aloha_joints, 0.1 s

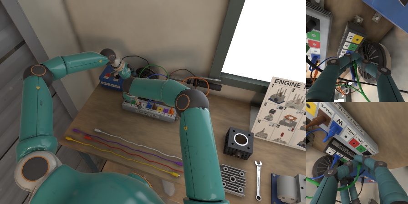R joints 137 13 -114 71 99 -42 -49, 574 190 903, 44 25 -86, -72 68 -17, 0, tips 0 -4 143, 12 2 144, -12 16 148. L joints 116 66 -104 75 -56 43 44, 681 214 906, 35 -38 -85, 89 43 18, 0, tips 0 5 142, 12 -1 144, -12 -15 147. Torso joints 416. Base. Camera 5 -138 1685, 57 22 -79, 34 -94 -2
[2.025, 1.145, -1.821, 1.314, -0.983, 0.748, 0.772, 0.00, 0.000, 0.005, 0.142, 0.012, -0.001, 0.144, -0.012, -0.015, 0.147, 2.394, 0.221, -1.982, 1.239, 1.723, -0.732, -0.862, 0.00, 0.000, -0.004, 0.143, 0.012, 0.002, 0.144, -0.012, 0.016, 0.148, 0.416, 0.000, 0.000, 0.000]

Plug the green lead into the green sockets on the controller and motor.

[1.998, 1.134, -1.799, 1.280, -0.946, 0.771, 0.740, 0.00, 0.000, -0.001, 0.139, 0.012, 0.003, 0.142, -0.012, -0.005, 0.142, 2.377, 0.232, -1.983, 1.251, 1.709, -0.699, -0.845, 0.00, 0.000, 0.004, 0.138, 0.012, -0.003, 0.142, -0.012, 0.002, 0.142, 0.416, 0.000, 0.000, 0.000]
